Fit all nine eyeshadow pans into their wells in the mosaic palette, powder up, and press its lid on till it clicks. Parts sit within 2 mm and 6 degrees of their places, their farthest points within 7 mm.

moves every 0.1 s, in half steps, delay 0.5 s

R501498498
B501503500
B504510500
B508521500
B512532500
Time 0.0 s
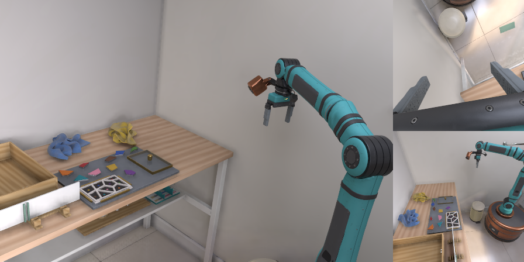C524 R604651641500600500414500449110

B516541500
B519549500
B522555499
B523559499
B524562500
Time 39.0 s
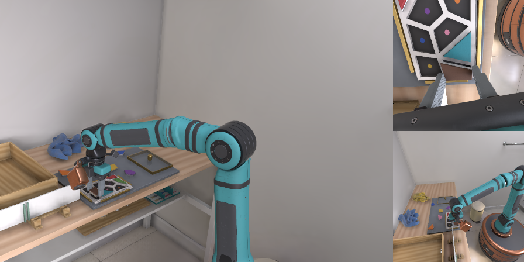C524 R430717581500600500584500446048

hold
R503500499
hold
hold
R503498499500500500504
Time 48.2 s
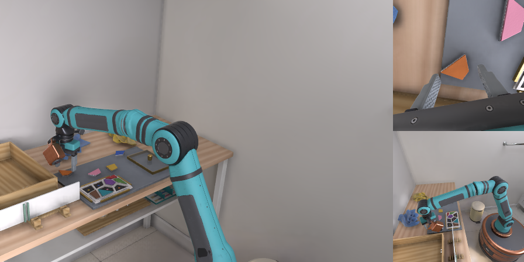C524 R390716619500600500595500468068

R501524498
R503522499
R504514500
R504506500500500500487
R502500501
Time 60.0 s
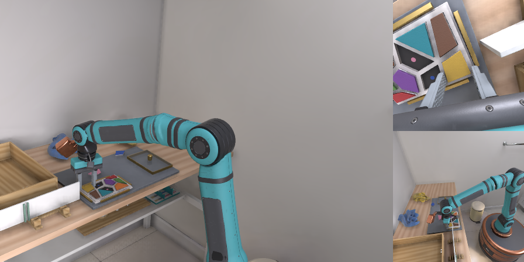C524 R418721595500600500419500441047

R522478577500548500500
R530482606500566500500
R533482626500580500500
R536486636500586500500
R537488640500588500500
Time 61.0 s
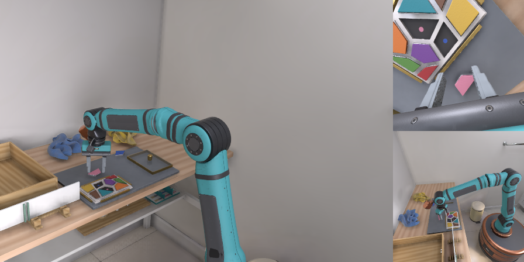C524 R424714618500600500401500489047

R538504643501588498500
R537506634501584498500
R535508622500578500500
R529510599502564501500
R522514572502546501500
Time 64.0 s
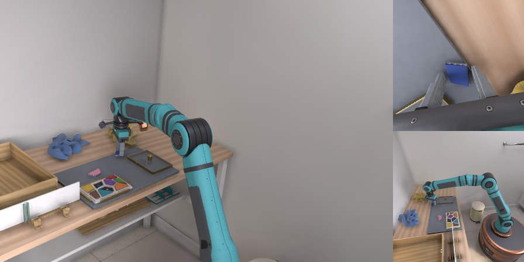C524 R437722675500600500458500591047

R503486499
R501474496
R499466485500496500500
R498468467500492500500
R493472435500486500500
R488476401500480500500
R484478374502476501500
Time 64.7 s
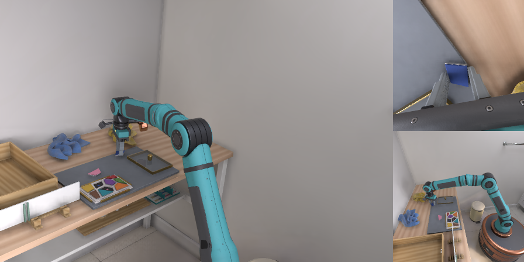C524 R437721675500600500458500591035

R481480358502472501500
R482484352500470500500
R480488349500468500500
R482492350500468500500
R482494350500470500500
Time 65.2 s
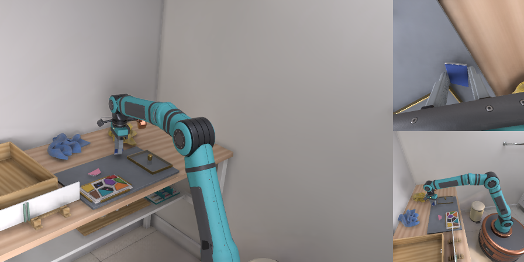C524 R436716667500600500452500588035

R482498350498470499500
R482500352498470499500
R484504363498472499500
R487506377499476502500
R491512407499482502500
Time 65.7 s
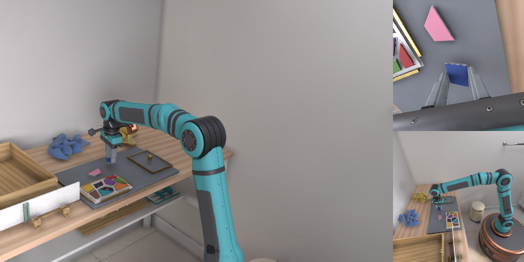C524 R432714639500600501435499576035

R494514436499486502500
R497512463
hold
hold
hold
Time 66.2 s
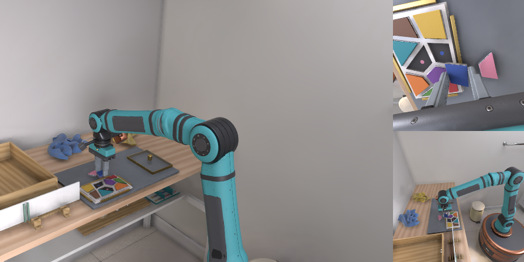C524 R429714611500600501422500562035

hold
hold
hold
hold
R504498501
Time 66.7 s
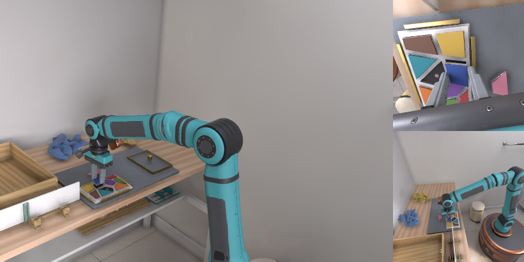C524 R428717602500600500418499557035

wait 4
R503504499500502500500
R503510497
R503514497
R503512499
R500510500
R500508500
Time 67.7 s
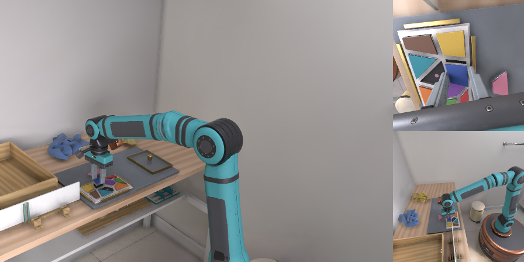C524 R428717602500600500418499557035

hold
hold
hold
hold
R503498499500500500504
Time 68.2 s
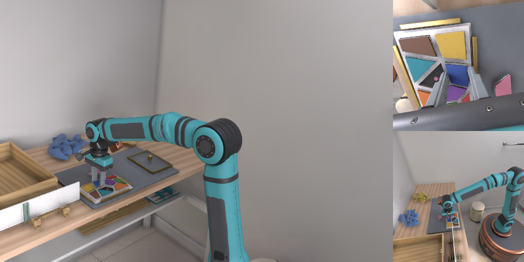C524 R428720602500600500418500558035

hold
R503492499
R503480499
R502468507
R497462518
R490464543500496500500
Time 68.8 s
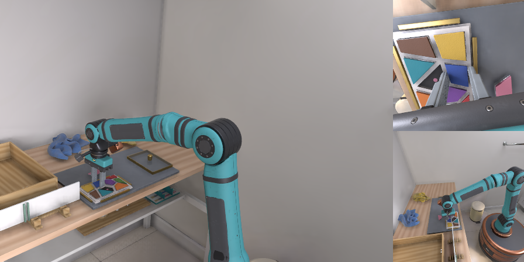C524 R428720602500600500418500558039

R479472573500494500500
R472482596500492500504
R469494604500492500500
R474506591500492500500
R482516570
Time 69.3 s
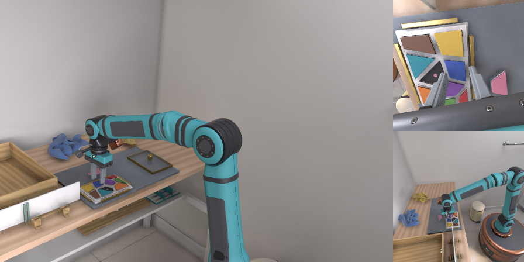C524 R428716604500600500418500558039

R490520543
R496514522
hold
hold
R502498501
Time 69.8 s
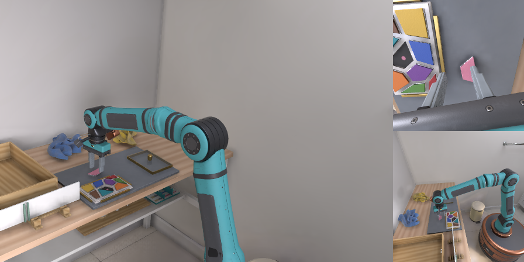C524 R422714621500600500415500553043

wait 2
R502506501
R502516501
R502522501
R503522499
hold
R503506499500500500486
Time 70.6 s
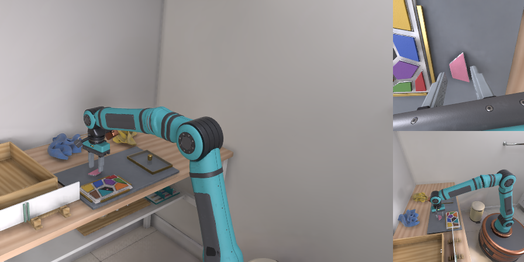C524 R421717625500600500415500553043

hold
hold
hold
R503496499
R503486499
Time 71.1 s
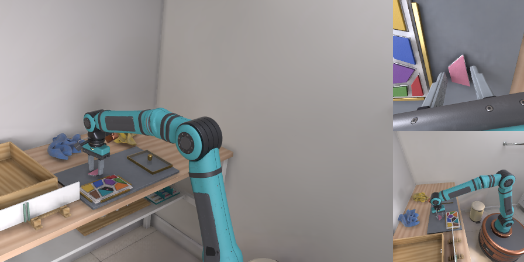C524 R421721625500600500415500553043

R503474499500498500500
R506468496500490500500
R509468488500478500500
R515472478500456500500
R522476465500434500500
R527480457500416500500
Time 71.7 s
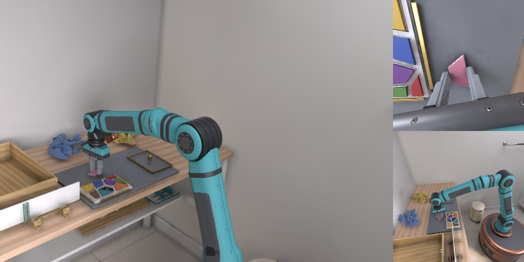C524 R421720625500600500415500553031

R531482452499404502500
R532486450499400502500
R533486448499398502500
R533490448500396500500
R533492448500396500500
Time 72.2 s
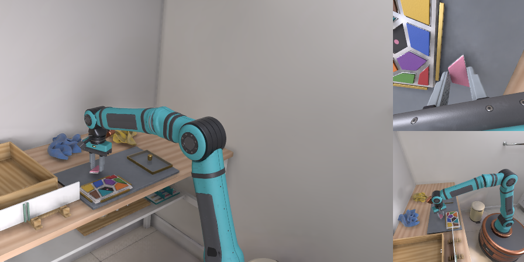C524 R423715622501600500404500529031

R533494448500396500500
R534496449500396500500
R534498449500396500500
R534502449500398500500
R530504454499406502500
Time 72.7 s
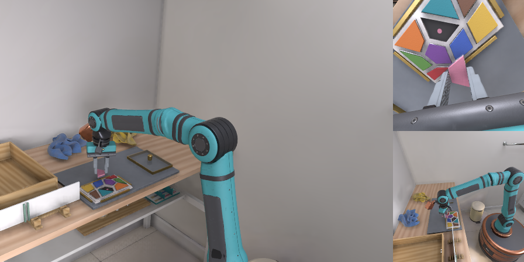C524 R429713612500600500408500461031

R526506459499418502500
R521512467500436500500
R515514478500456500500
R509510486498476499500
hold
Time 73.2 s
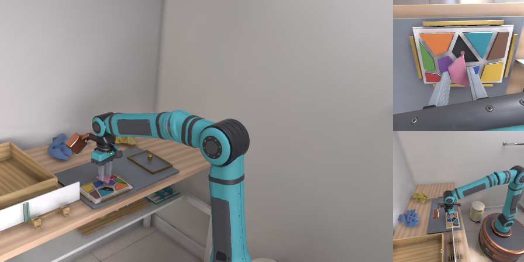C524 R435713602500600501456501410031

hold
R503498499500498500500
hold
hold
R500506500
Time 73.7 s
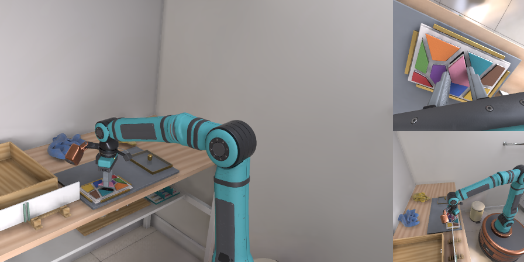C524 R438716597500600500491500400031

R500512500500502500500
R500514500
R503512499
R503508499
R503506499
hold
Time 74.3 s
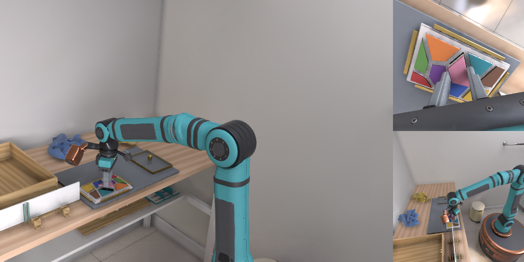C524 R438716597500600500492500400031

hold
R503500499500500500504
hold
R503496499
R503486499
